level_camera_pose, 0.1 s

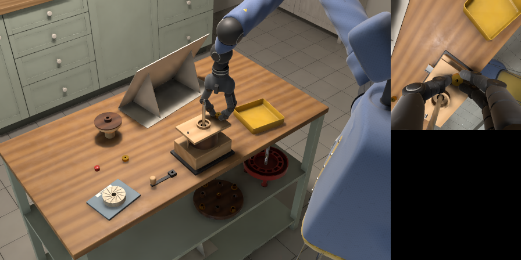R 100 1102 1409, 0 100 1, 95 0 -31, 15, tips 0 -20 176, 15 18 177, -15 17 177. Camera 2122, 1 64 76, 100 -1 0
R525776602500600501595500469015t500500500i500500500m500500500

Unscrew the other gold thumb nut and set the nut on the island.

R525776602500600500600500509000t500508497i500495498m500496499
